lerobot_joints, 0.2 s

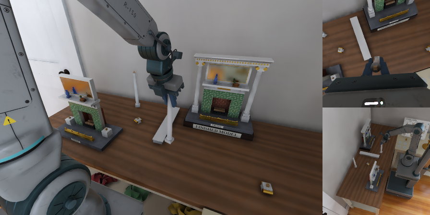R joints 6 -2 -8 130 -1 30 0, 455 -102 244, 36 -9 -93, -23 -97 1, 19. Torso joints 528. Base. Camera -16 -258 525, 79 33 -52, 37 -93 -2
{"j1.pos": 6.2, "j2.pos": -1.6, "j3.pos": -8.1, "j4.pos": 129.9, "j5.pos": -0.7, "j6.pos": 29.9, "j7.pos": -0.4, "grip.pos": 17, "t1.pos": 528.0, "forward.pos": 0.0, "left.pos": 0.0, "turn_left.pos": 0.0}

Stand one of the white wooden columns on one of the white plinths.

{"j1.pos": 2.3, "j2.pos": -4.6, "j3.pos": -2.8, "j4.pos": 131.8, "j5.pos": -4.5, "j6.pos": 31.4, "j7.pos": 9.1, "grip.pos": 0, "t1.pos": 528.0, "forward.pos": 0.0, "left.pos": 0.0, "turn_left.pos": 0.0}
